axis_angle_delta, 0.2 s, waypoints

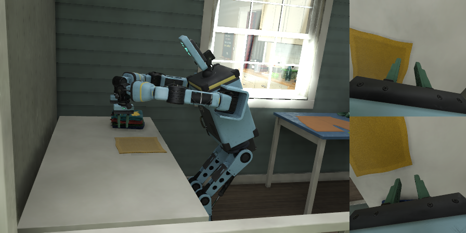R 647 -118 967, 0 1 -100, 100 2 0, 33. L 643 132 966, 0 0 -100, 100 2 0, 34. Base. Camera 834 1933 1514, -26 -93 -26, -97 24 8

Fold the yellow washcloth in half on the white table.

right position: 0.0 0.0 -0.1; rotation: 0.41 0.16 0.90 0.2
left position: 0.0 -0.1 0.0; rotation: 0.96 0.28 0.01 0.1; gripper: 3.3
base: -0.2 0.5 0.3
